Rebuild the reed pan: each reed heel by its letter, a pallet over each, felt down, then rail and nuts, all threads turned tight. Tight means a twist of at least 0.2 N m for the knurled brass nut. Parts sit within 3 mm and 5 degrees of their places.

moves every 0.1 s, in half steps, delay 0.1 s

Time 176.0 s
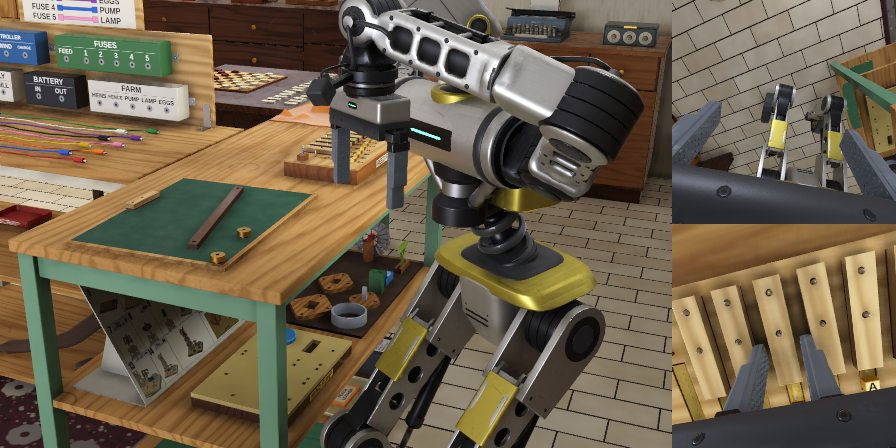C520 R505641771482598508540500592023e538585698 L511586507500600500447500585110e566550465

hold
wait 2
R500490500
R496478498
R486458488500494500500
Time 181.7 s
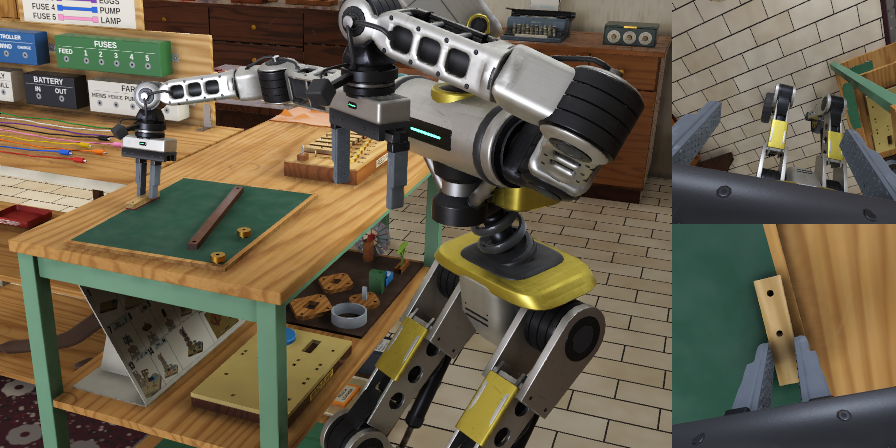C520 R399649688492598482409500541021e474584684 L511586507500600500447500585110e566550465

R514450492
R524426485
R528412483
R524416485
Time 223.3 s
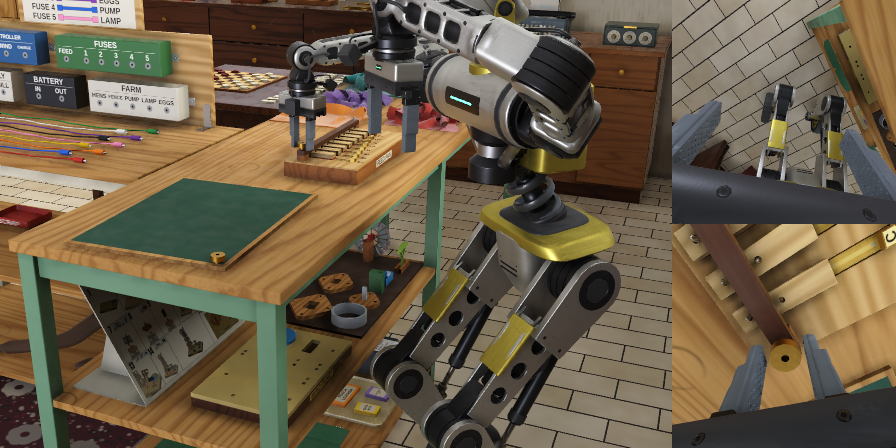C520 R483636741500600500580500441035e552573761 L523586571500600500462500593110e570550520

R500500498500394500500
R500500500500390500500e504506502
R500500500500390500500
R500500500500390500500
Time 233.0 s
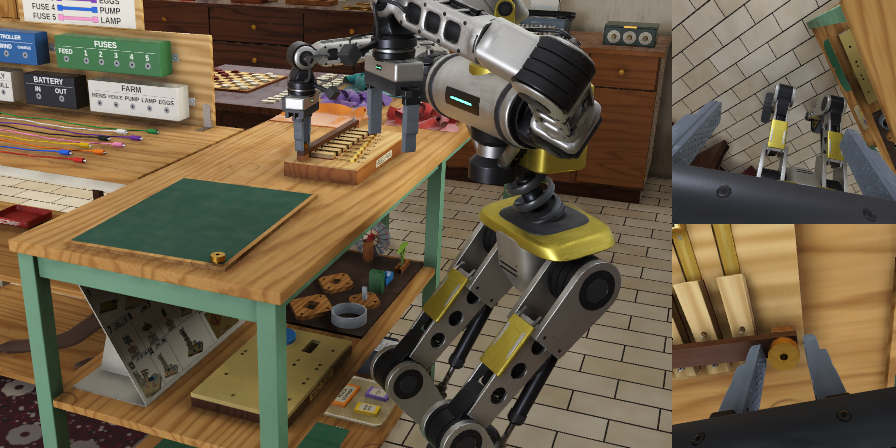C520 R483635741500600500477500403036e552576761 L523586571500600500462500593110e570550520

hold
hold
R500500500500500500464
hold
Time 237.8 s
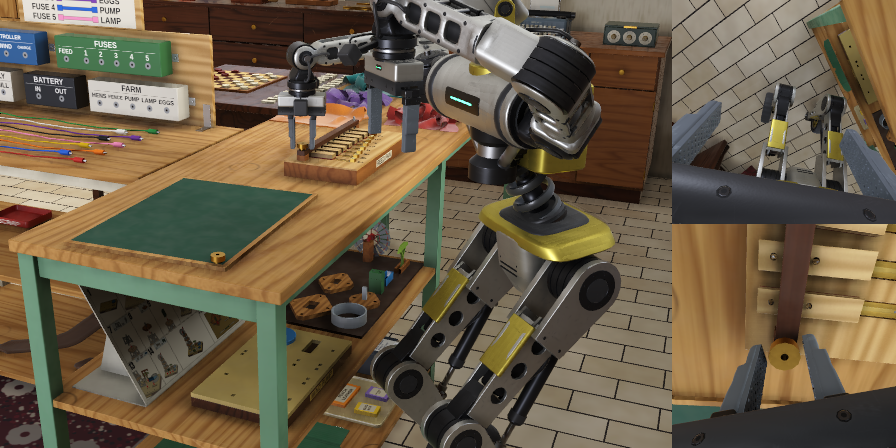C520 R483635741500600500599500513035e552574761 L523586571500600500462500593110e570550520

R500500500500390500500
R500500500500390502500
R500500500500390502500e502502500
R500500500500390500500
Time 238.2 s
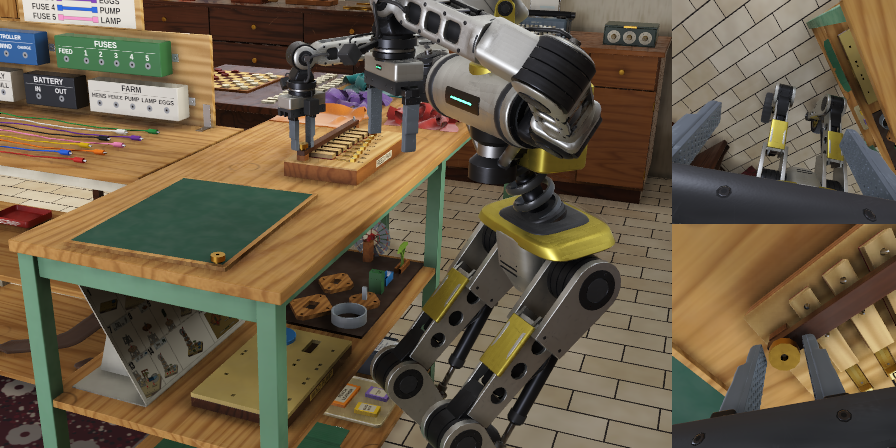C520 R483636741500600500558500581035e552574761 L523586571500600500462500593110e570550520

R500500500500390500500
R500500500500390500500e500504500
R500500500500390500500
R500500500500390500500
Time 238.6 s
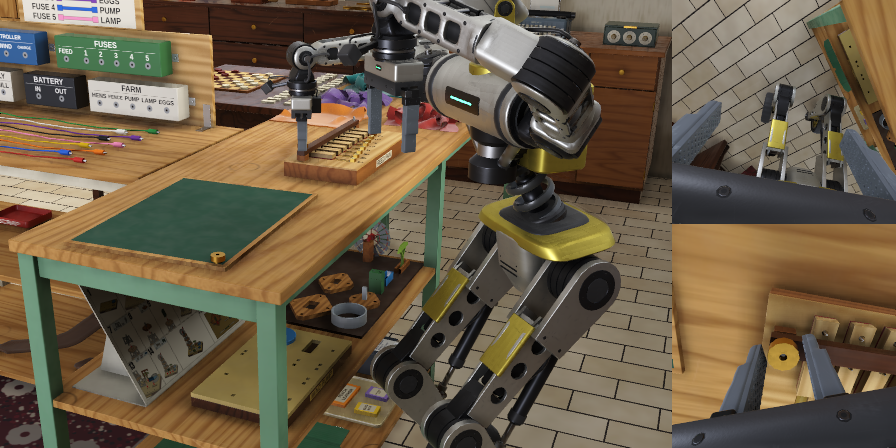C520 R483636741500600500481500598035e552575761 L523586571500600500462500593110e570551520

R500500500500390502500e500504500
R500500500500390502500
R500500500500390500500
R500500500500390500500e500502500
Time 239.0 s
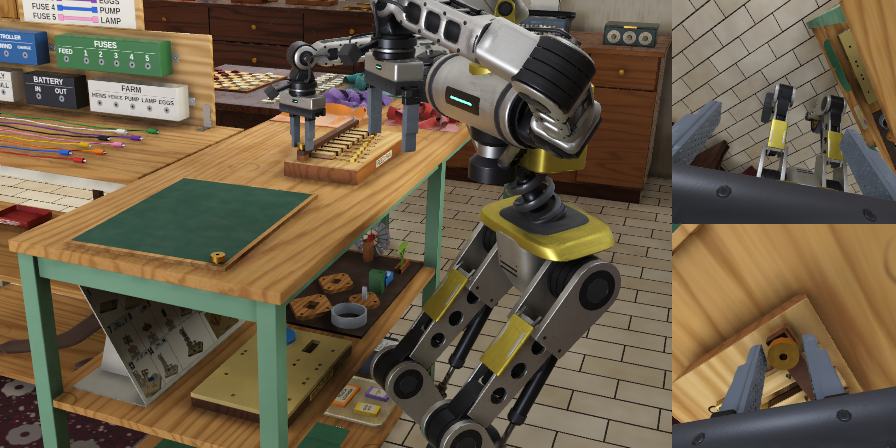C520 R483636741499600500421500561035e552575761 L523586571500600500462500593110e570550520

R500500500500390500500
R500500500500390500500e498504500
R500500500500390500500
R500500500500390500500e498506500
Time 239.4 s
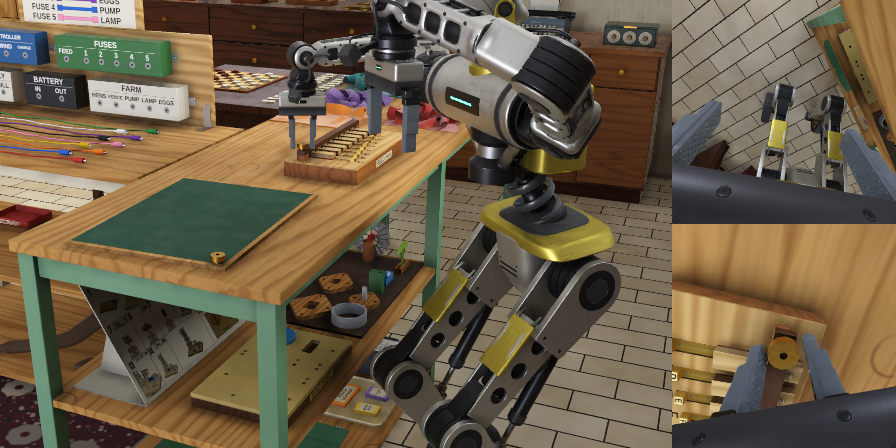C520 R483635741500600500403500475035e552576761 L523586571500600500462500593110e570550520

R500500500500390500500
R500500500500392500500
R500500500500406500500e498504500
R500500500500424500500
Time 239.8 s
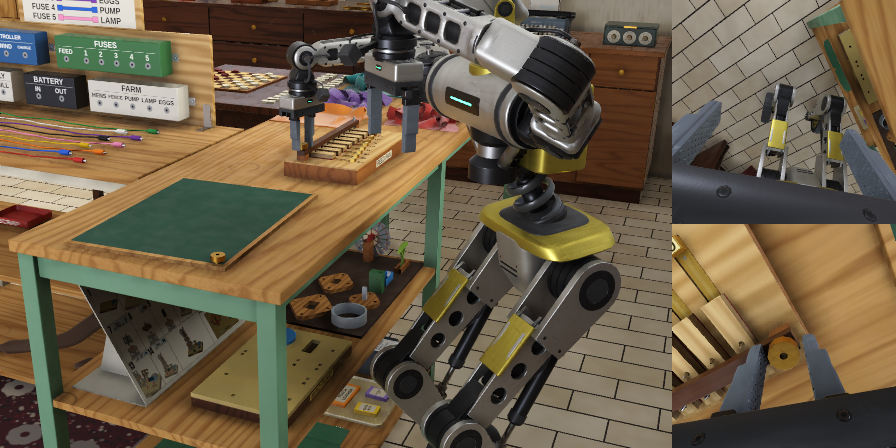C520 R483636741500600500443500418035e552576761 L523586571500600500462500593110e570550520

R500500500500448500500
R500500500500470500500
R500500500500488500500
hold
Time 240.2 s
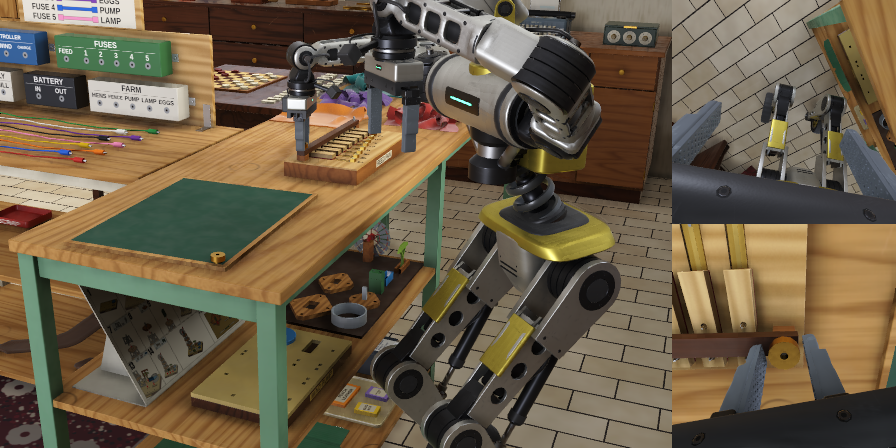C520 R483636741500600500482500402035e552576761 L523586571500600500462500593110e570550520

hold
R500500500500500500465
hold
hold
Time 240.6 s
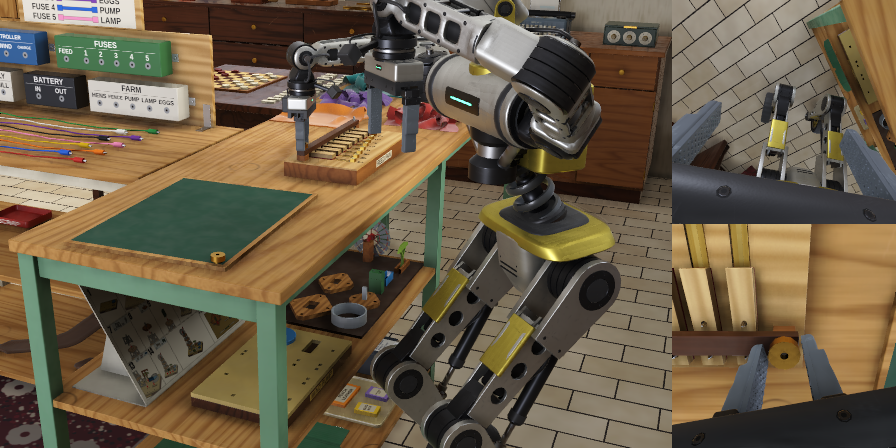C520 R483636741500600500483500401024e552576761 L523586571500600500462500593110e570550520

hold
R500500500500508500500
R500500500500544500500
R500500500500584500500e500502500
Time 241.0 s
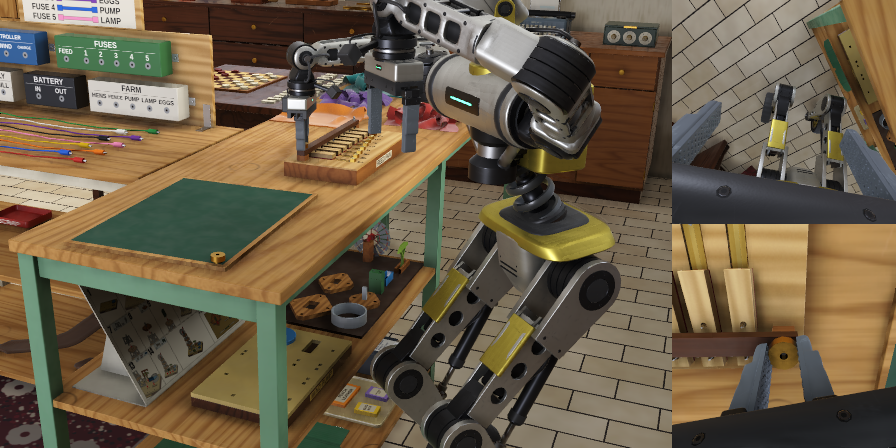C520 R483636741500600500477500403024e552576761 L523586571500600500462500593110e570550520

R500500500500602500500
R500500500500606500500
R500500500500606500500e500500500
R500500500500606500500
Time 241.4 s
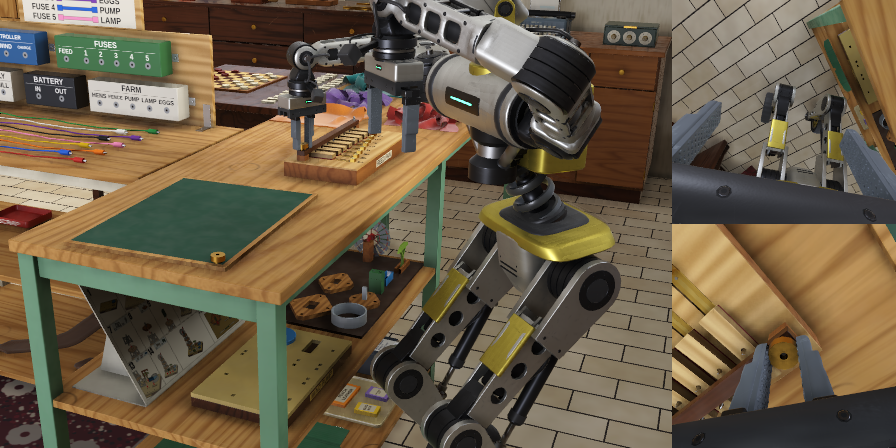C520 R483636741500600500417500445024e552576761 L523586571500600500462500593110e570550520

R500500500500606498500
R500500500500606498500e498498500
R500500500500608500500
R500500500500608500500
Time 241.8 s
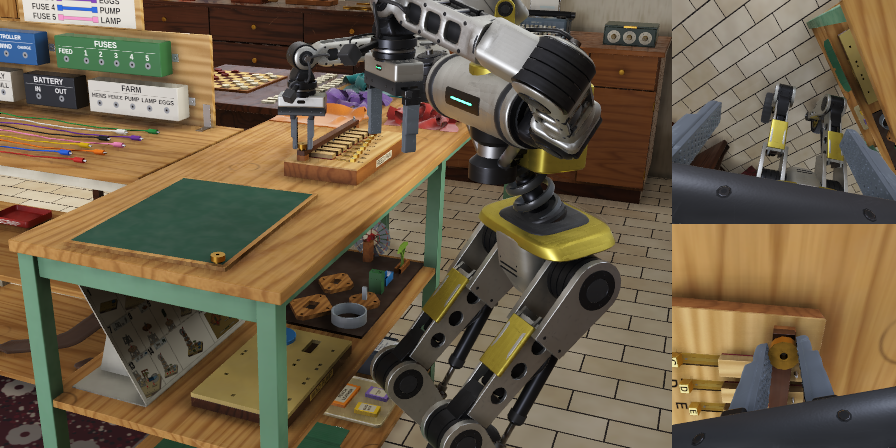C520 R483636741500600500404500530024e552575761 L523586571500600500462500593110e570550520

R500500500500606500500e500498500
R500498500500606500500
R498498500500606500500e498502500
R498498500500606500500
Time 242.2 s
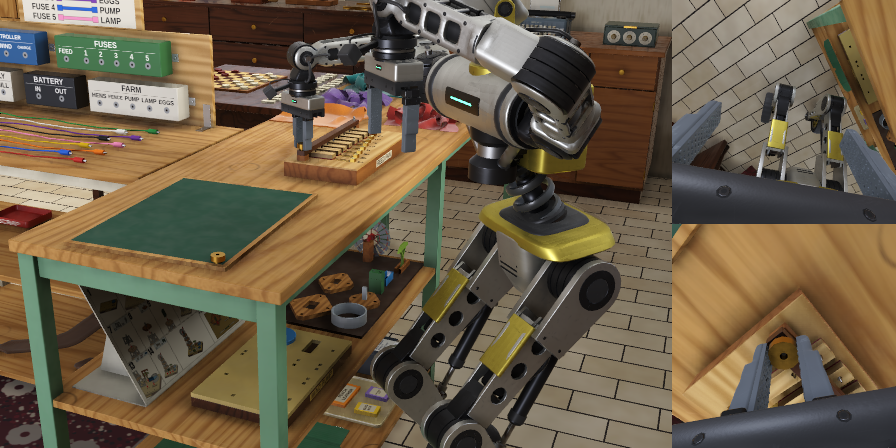C520 R483636741500600500453500589024e552575761 L523586571500600500462500593110e570550520

R498498500500608500500
R498498500500608500500e498498500
R498498500500606500500
R498498500500606500500e498500500
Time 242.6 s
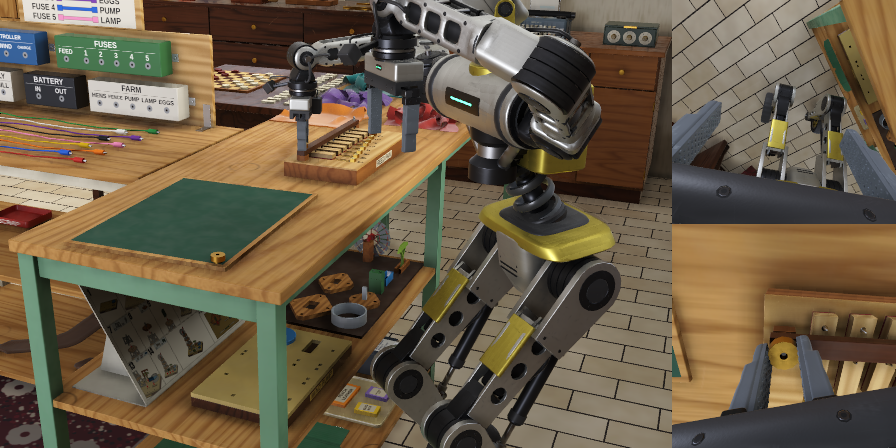C520 R483636741500600500530500595024e552574761 L523586571500600500462500593110e570550520

R498498502500606500500
R498498502500606500500e498500500
R498498502500608500500
R498498502500608500500
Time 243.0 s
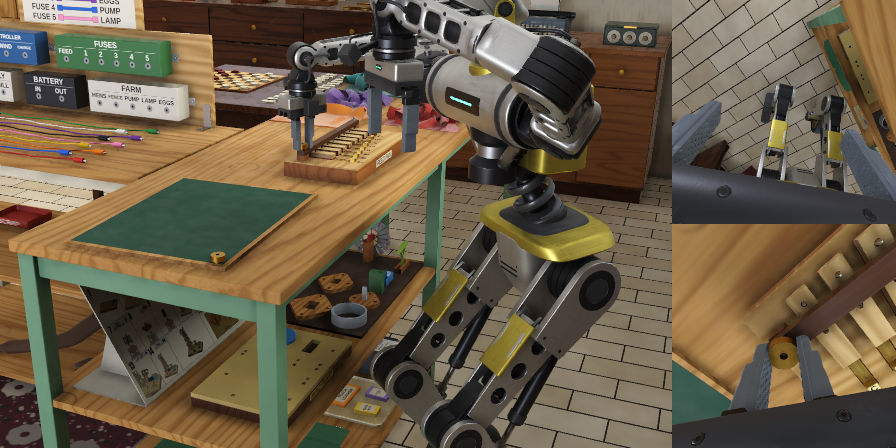C520 R483636741500600500584500554024e552574761 L523586571500600500462500593110e570550520

R498498502500606500500e498502500
R500498502500608500500
R500498502500608500500
R500498502500602500500e502498500
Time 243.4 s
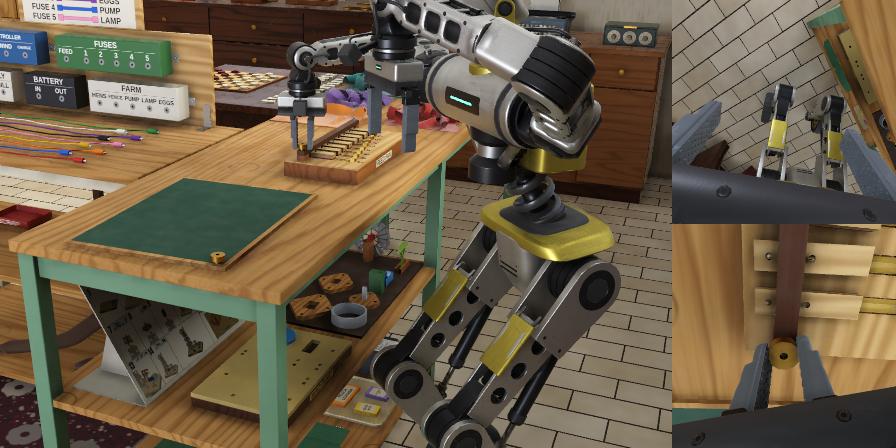C520 R483636741500600500598500479024e552574761 L523586571500600500462500593110e570550520

R500498502500566500500
hold
R500498500500508500500
hold
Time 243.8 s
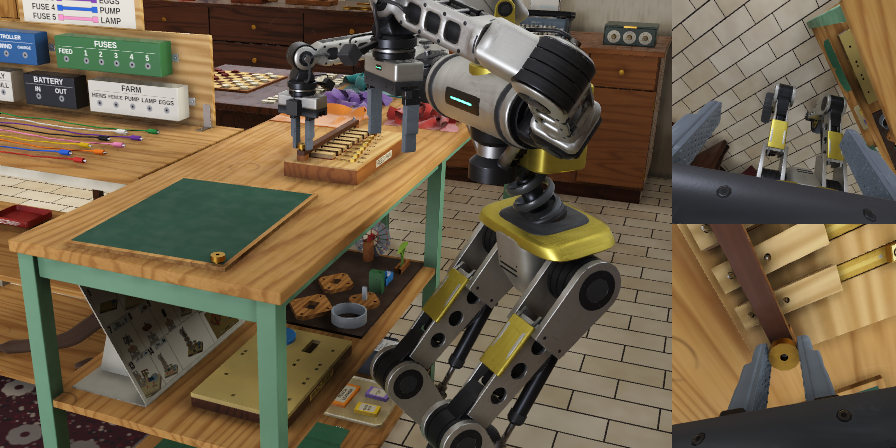C520 R483636741500600500583500445025e552574761 L523586571500600500462500593110e570550520

hold
hold
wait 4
R498498500500530500500
R498498500500554500500
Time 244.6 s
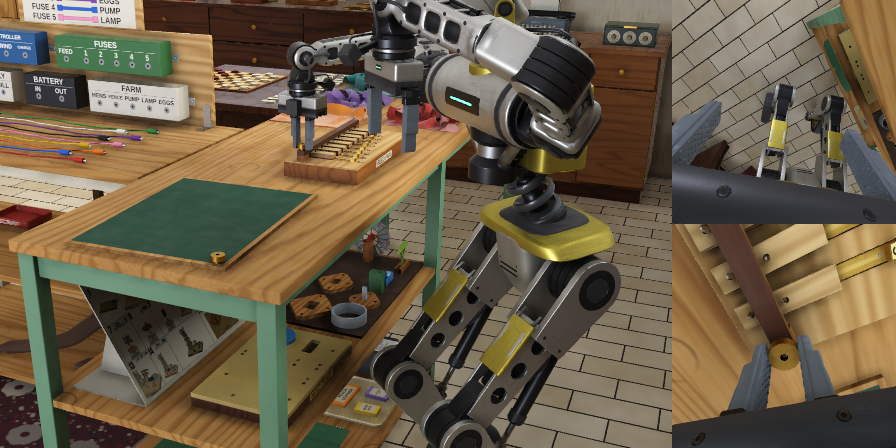C520 R483636741500600500582500442026e552573761 L523586571500600500462500593110e570550520

R498498500500542500500
R498498500500518500500
hold
hold
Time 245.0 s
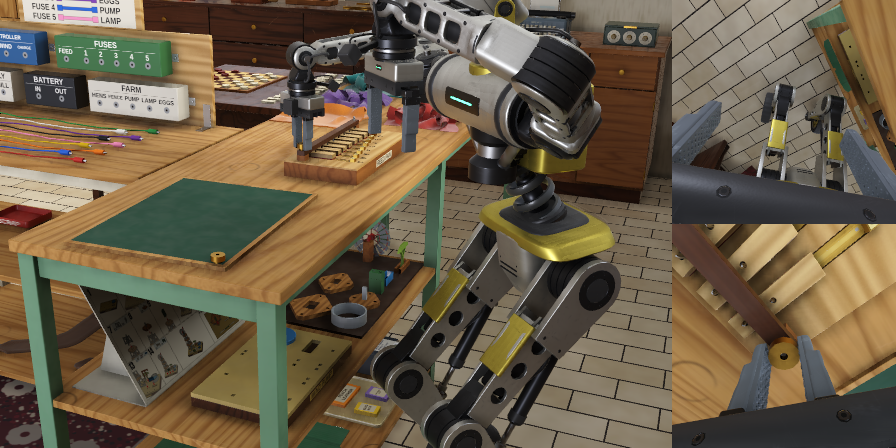C520 R483636741501600500565500424026e551573760 L523586571500600500462500593110e570550520

R500498500500500502510
hold
hold
hold
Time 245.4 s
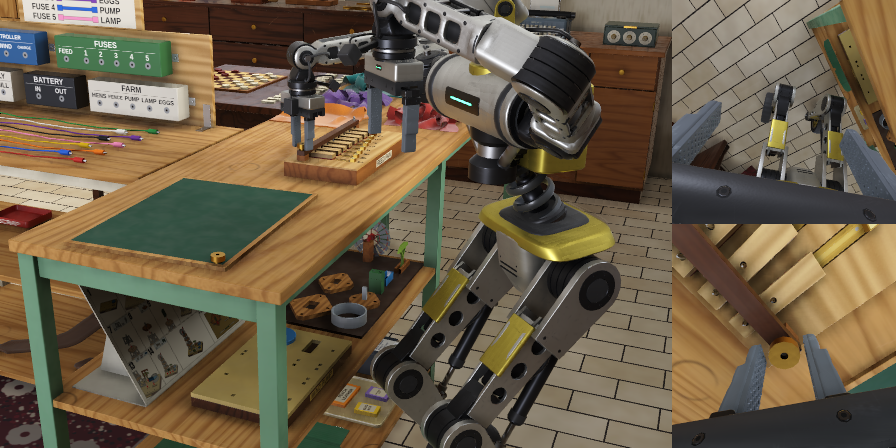C520 R483635741500600500565500424036e552573760 L523586571500600500462500593110e570550520

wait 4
R500502500
hold
hold
hold
R500492500
R500482500
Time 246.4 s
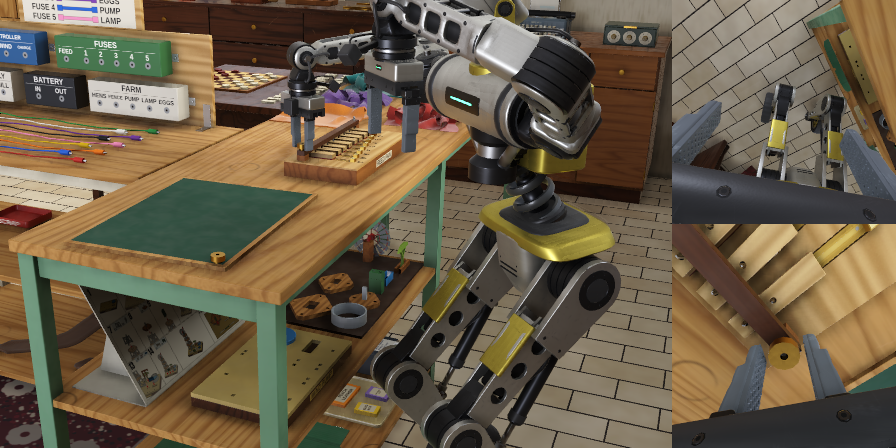C520 R483636741500600500565500424036e552573760 L523586571500600500462500593110e570550520

R500470498500498500500
R498466490500494500500e494506500
R491478472500480500500e482508501
R487492450500464500500e466510499
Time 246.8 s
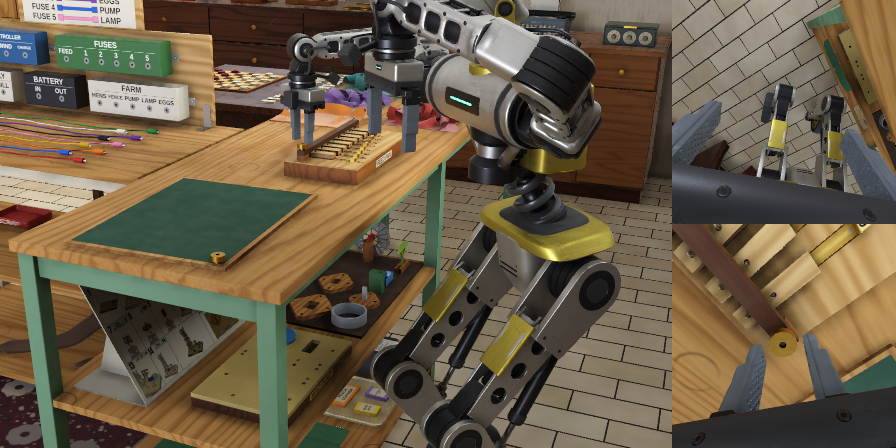C520 R483630740500600500567500426036e552573760 L523586571500600500462500593110e570550520

R482498423500446500500e448516498
R475500401500430500500
R471500389500420500500
R471502385500418500500
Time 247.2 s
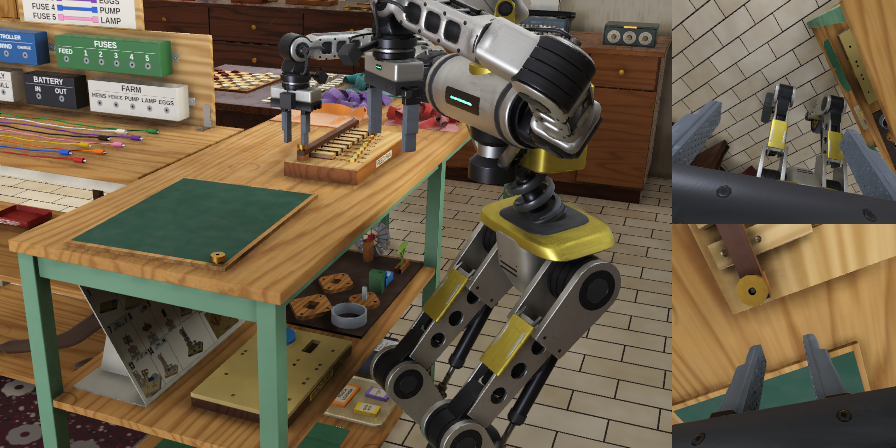C520 R478629725500600500590500456036e541576760 L523586571500600500462500593110e570550520

R472502383500416500500
R470500381500416500500
R470500381500416500500
R470500381500416500500
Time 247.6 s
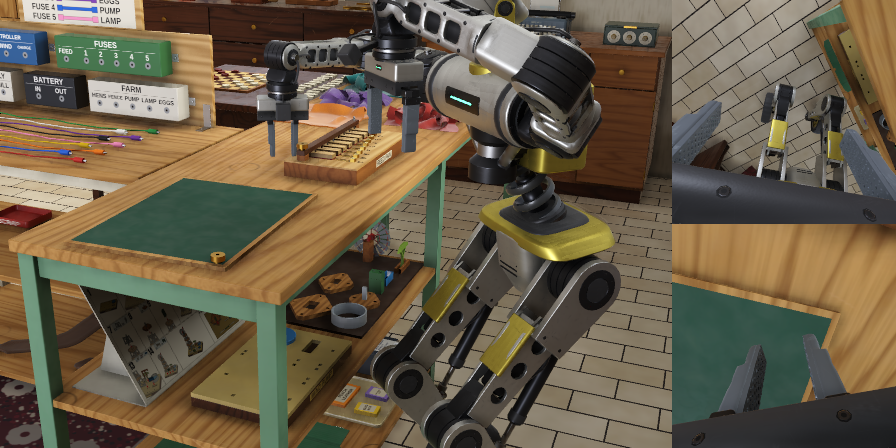C520 R472629699500600500599500517036e519581753 L523586571500600500462500593110e570550520

R469500383500416500500
R470500383498416500503e409520415
R470500381498418500500e417510406
R470500381500418502500
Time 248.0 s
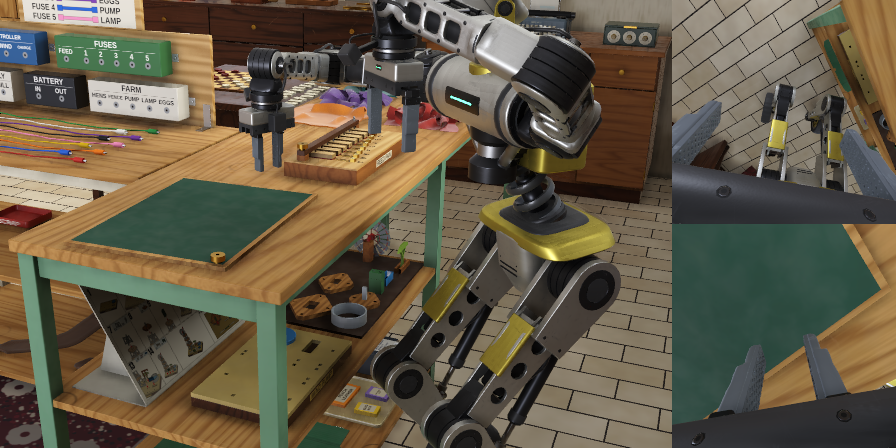C520 R466629674500600500569499572039e498587737 L523586571500600500462500593110e570550520

R470500381500416502500
R470500383498416500500
R469500383498416500500
R469502383498416500500
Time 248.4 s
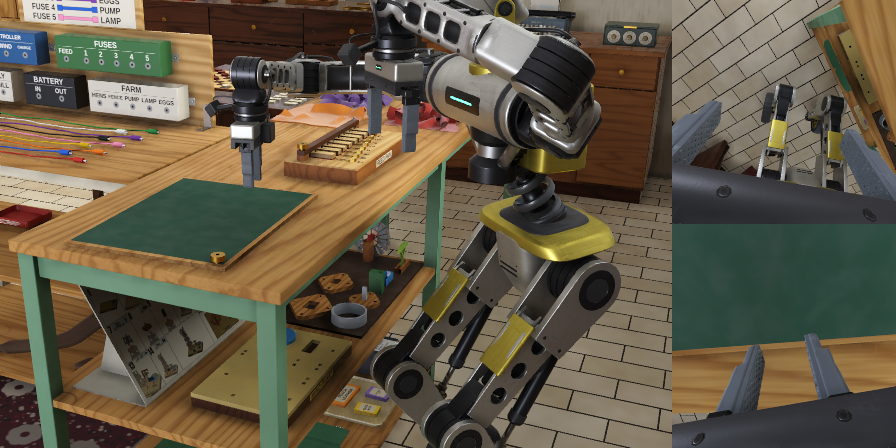C520 R459629645500600500506500600039e481589708 L523586571500600500462500593110e570550520

R470504381500416502500
R470508383498416502500
R471524387498420502500
R471540397498426502500
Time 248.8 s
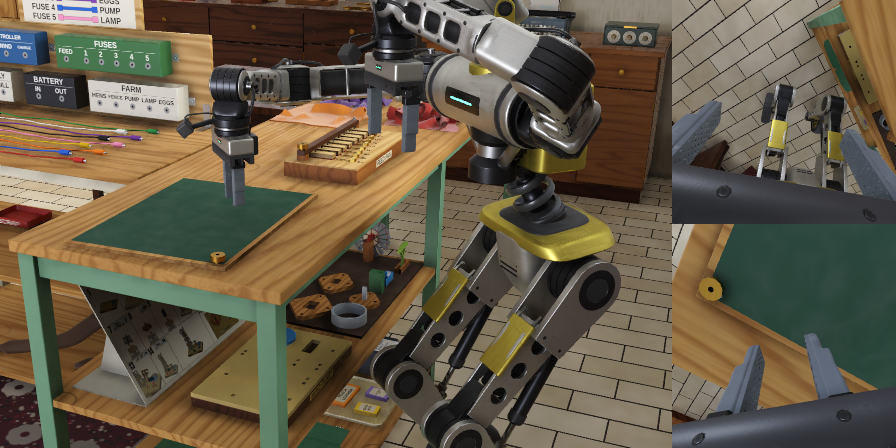C520 R453630623500600501453500588039e478588689 L523586571500600500462500593110e570550520

R476548419500440502500
R482548443498458500500
R489536470498478500500
R494522488498492502500
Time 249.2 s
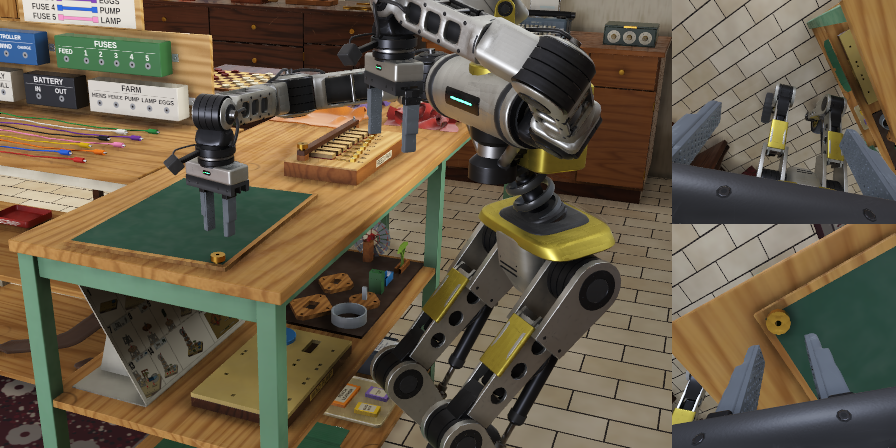C520 R449639604501600501419500559039e480589669 L523586571500600500462500593110e570550520

hold
hold
R498500502500500500500
hold
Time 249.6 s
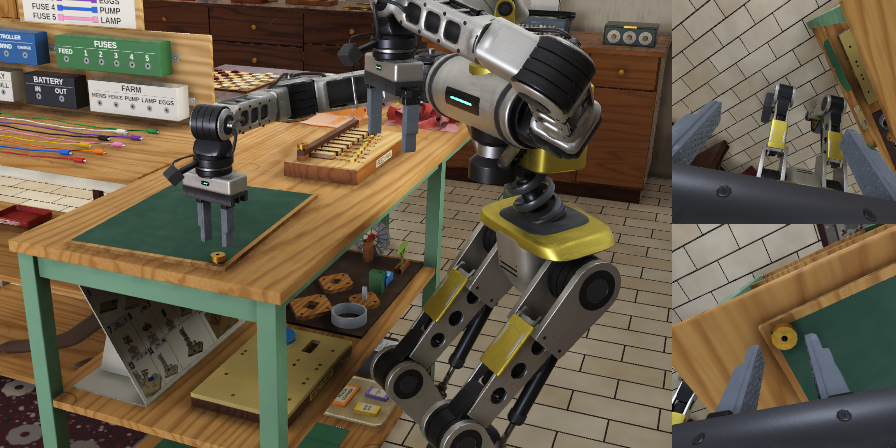C520 R448641603500600500417500555039e481590667 L523586571500600500462500593110e570550520

hold
R500504500
R500508500
R502520500
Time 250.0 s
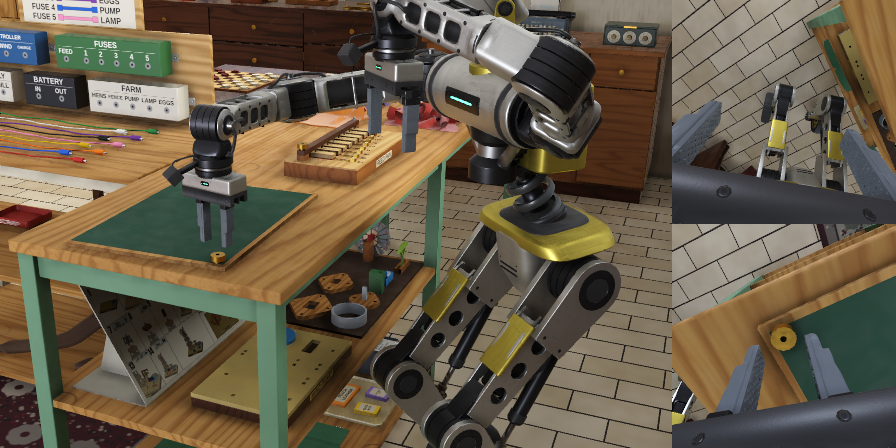C520 R448642603500600500417500555039e481590667 L523586571500600500462500593110e570550520

R502528500
R500532500
R498530500
R500524500
